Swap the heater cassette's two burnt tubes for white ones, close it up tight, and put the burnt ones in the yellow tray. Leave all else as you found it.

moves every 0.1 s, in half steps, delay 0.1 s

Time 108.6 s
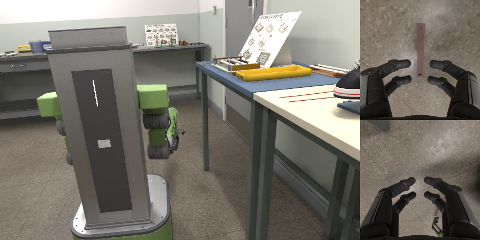C521 R476705648500600500474500404017t518484646i518516646m482517646r482483647e469665575 L382747639500600500465500406033t518525631i518475631m482475631r482524630e372674563

R500516500e501524504 L500516500e500526500
R500508500 L500508500
hold
Re500500503 Le500500500
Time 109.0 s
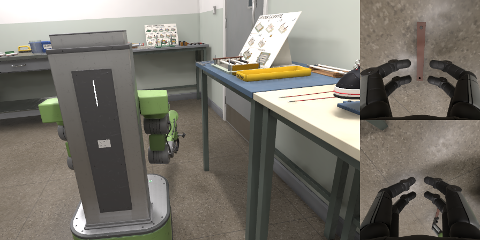C521 R476708648500600500473500404017t518484646i518516646m482517646r482483647e469668575 L382750639500600500465500406033t518525631i518475631m482475631r482524630e372678563

hold
hold
L502502499
L505520496
L506542495
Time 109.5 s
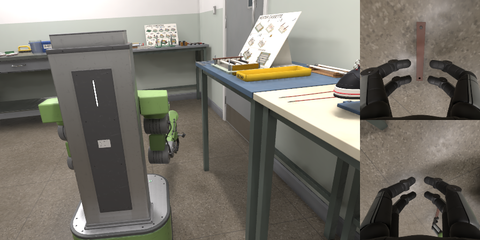C521 R476708648500600500474500404017t518484646i518516646m482517646r482483647e469668575 L383751639500600500465500406033t518525631i518475631m482475631r482524630e372678563

L506554498
L504554499
L503546498
L502532499
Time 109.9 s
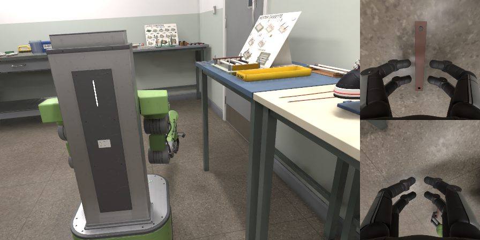C521 R476708648500600500474500404017t518484646i518516646m482517646r482483647e469668575 L384763638500600499465499406033t518525631i518475631m482475631r482524630e373680565

L500516500
hold
hold
hold
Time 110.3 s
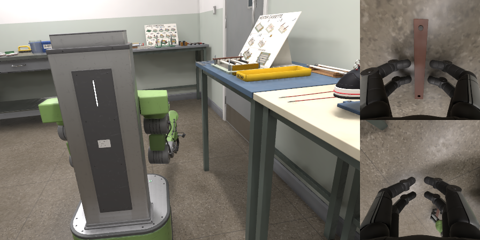C521 R476708648500600500474500404017t518484646i518516646m482517646r482483647e469668575 L384766638500600500465500406033t518525631i518475631m482475631r482524630e373680565

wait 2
L501500502
hold
L501500502
hold
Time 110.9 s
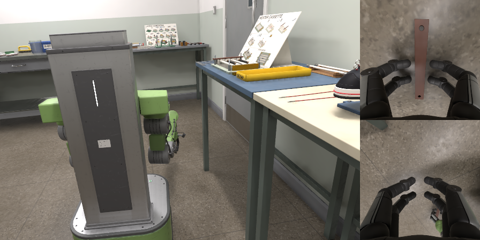C521 R476708648500600500474500404017t518484646i518516646m482517646r482483647e469668575 L384766638500600500465500406033t518525631i518475631m482475631r482524630e373680566

hold
hold
hold
hold
L500500500
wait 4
R500498500 Lt500496500i500503500m500503500r500497500
Lt500494500i500505500m500505500r500495500
Li500505500m500505500
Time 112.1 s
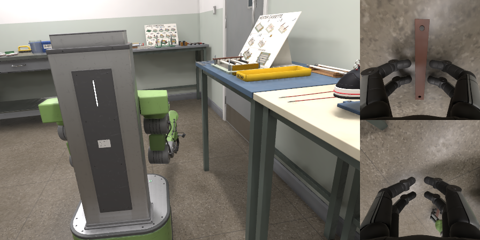C521 R476708648500600500474500404017t518484646i518516646m482517646r482483647e469668575 L384766638500600500465500406028t518521631i518477631m482478631r482522631e373680566

Lt500497500i500505500m500505500r500495500
Lt500498500i500505500m500505500r500495500
Lt500498500i500505500m500505500r500495500
Lt500497500i500505500m500505500r500495500
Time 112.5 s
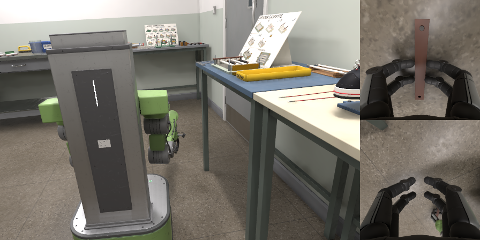C521 R476708648500600500474500404017t518484646i518516646m482517646r482483647e469668575 L384766638500600500465500406019t518518631i518483631m482483631r482516631e373680566

Lt500497500i500505500m500501500r500499500
Lt500496500i500500499r500500499
L499502498t500499499i500503498m500503498r500496498
Lt500498498i500507497m500507497r500493497
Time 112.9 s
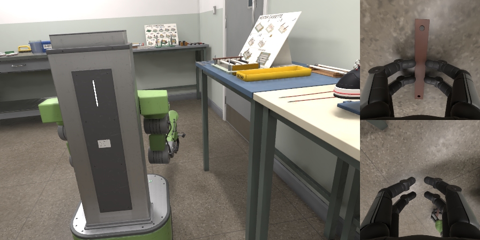C521 R476708648500600500474500404017t518484646i518516646m482517646r482483647e469668575 L384766638500600500465500406016t518516631i518484631m482484631r482516630e373680566

L499500498i500507497
Lt500498498
Lm500506497
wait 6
L500494500
